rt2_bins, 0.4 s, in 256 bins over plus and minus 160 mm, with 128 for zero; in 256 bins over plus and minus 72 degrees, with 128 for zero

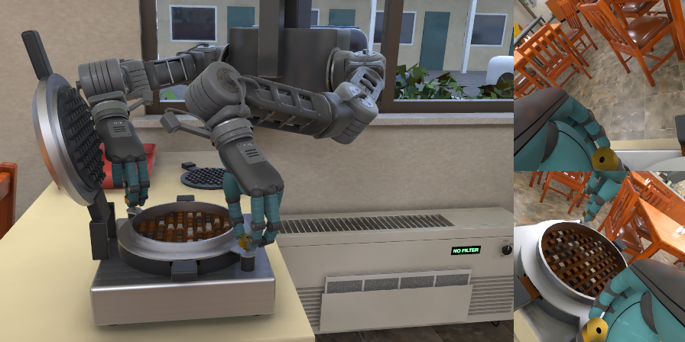R 695 15 973, 0 0 -100, 55 84 0, 22, tips 15 28 124, 23 65 125, 6 65 125, -10 42 57. L 740 271 973, 0 0 -100, -40 -92 0, 22, tips 16 -28 124, 23 -65 126, 6 -64 125, -10 -43 55. Base. Camera 1285 556 1261, -85 -43 -29, -45 89 2

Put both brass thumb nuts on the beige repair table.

0 128 128 133 128 128 128 237 128 128 128 128 128 128 128 128 128 128 129 127 128 128 133 128 128 128 238 127 128 127 128 128 128 128 128 128 128 128 128 128 128 128
